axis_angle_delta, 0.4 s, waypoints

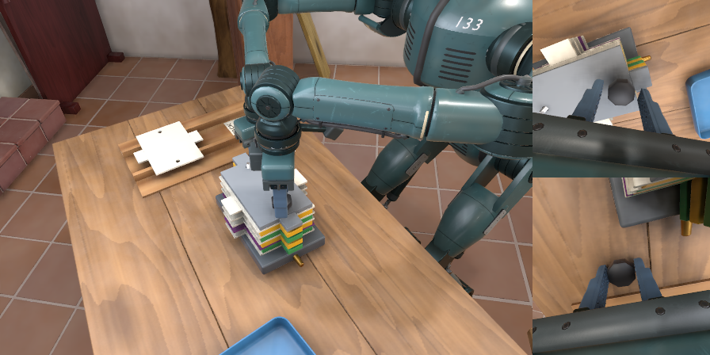R 475 -113 21, 1 -1 -100, 100 -1 1, 36. L 556 110 134, 0 0 -100, 53 85 0, 49. Base. Camera 800 568 671, -32 -66 -68, -87 48 -7

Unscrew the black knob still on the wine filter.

right position: 0.0 0.0 -0.2; gripper: 4.8
left position: 0.1 0.0 -0.5; rotation: -0.14 0.21 -0.97 0.2; gripper: 0.0
